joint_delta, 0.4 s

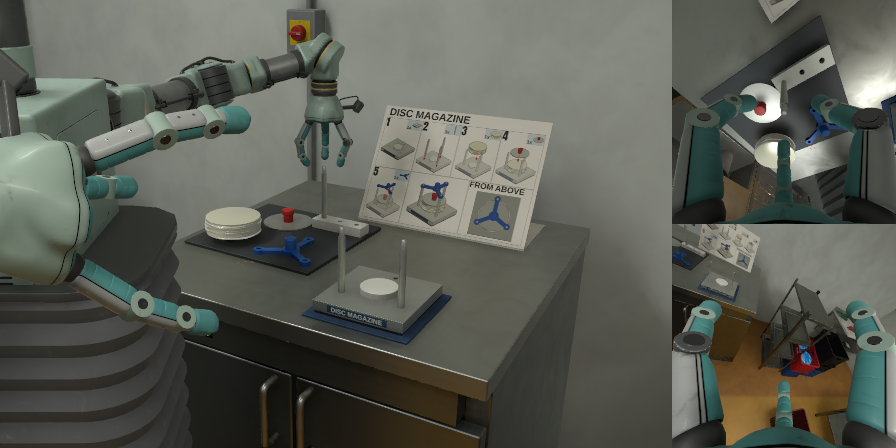R joints -1 65 68 115 -90 107 -138, 317 -418 1331, 68 68 -25, 71 -71 1, 142, tips 0 -82 147, 71 41 147, -71 41 147. L joints 86 72 -69 50 -147 128 -102, 419 692 1077, 0 0 -100, 84 -54 0, 71, tips 0 43 147, 37 -22 147, -38 -22 146. Torso joints 438. Base. Camera 420 -897 1496, 2 94 -34, 100 -2 1

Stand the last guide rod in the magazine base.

L399506541515572407564464t500479500i482511500m516510500 B500500500
